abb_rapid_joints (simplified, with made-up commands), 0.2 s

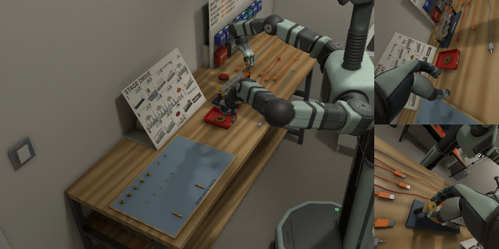R joints 111 36 -11 44 57 -103 142, 403 -511 101, 0 0 -100, -52 85 0, 22, tips 12 21 105, 20 56 105, 4 55 105, -9 36 46. L joints 110 24 73 100 42 -6 -71, 496 -25 139, 0 0 -100, -45 89 0, 40, tips 13 -13 105, 20 -65 105, 6 -66 106, -9 -34 55. Torso joints 744. Base. Camera 479 1378 1203, 11 -78 -62, -99 -9 -7
T_ROB_R: MoveAbsJ [111.2,35.7,-11.1,44.4,56.6,-103.4,142.4], v10, fine, tool0;
T_ROB_R: g_MoveTo 21.8;
T_ROB_R: Set_thumb [12.1,21.0,104.8];
T_ROB_R: Set_index [20.1,56.0,105.1];
T_ROB_R: Set_middle [4.3,54.8,104.9];
T_ROB_R: Set_ring [-9.1,36.0,46.5];
T_ROB_L: MoveAbsJ [110.1,23.8,73.3,99.8,42.1,-6.1,-70.8], v10, fine, tool0;
T_ROB_L: g_MoveTo 40.3;
T_ROB_L: Set_thumb [12.8,-12.6,104.8];
T_ROB_L: Set_index [20.0,-65.5,105.3];
T_ROB_L: Set_middle [5.7,-65.5,105.6];
T_ROB_L: Set_ring [-8.5,-33.7,55.3];
Set_torso [744.2];
Set_base [0.0,0.0,0.0];

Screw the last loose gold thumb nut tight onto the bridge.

T_ROB_R: MoveAbsJ [113.1,27.8,-19.0,52.4,44.9,-97.3,130.3], v200, fine, tool0;
T_ROB_R: g_MoveTo 29.6;
T_ROB_R: Set_thumb [12.6,17.2,104.7];
T_ROB_R: Set_index [20.1,59.1,105.1];
T_ROB_R: Set_middle [4.8,60.4,104.8];
T_ROB_R: Set_ring [-9.1,35.0,49.5];
T_ROB_L: MoveAbsJ [110.1,23.9,73.3,99.8,42.1,-6.1,-70.8], v10, fine, tool0;
T_ROB_L: g_MoveTo 40.6;
T_ROB_L: Set_thumb [13.0,-11.8,104.8];
T_ROB_L: Set_index [20.0,-65.7,105.2];
T_ROB_L: Set_middle [5.7,-65.6,105.6];
T_ROB_L: Set_ring [-8.5,-33.7,55.4];
Set_base [0.1,-0.1,0.0];
